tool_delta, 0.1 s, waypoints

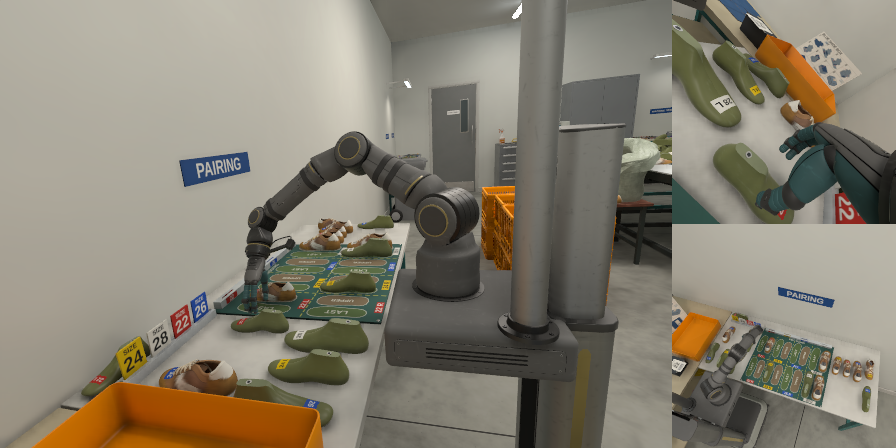R -230 389 797, 1 100 0, -25 0 -97, 54, tips 13 6 105, 18 73 106, 3 72 106. Base. Camera 464, -2 24 97, 100 9 0

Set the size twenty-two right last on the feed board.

R500499508500499501501t500500500i500501500m500499500 B500501500
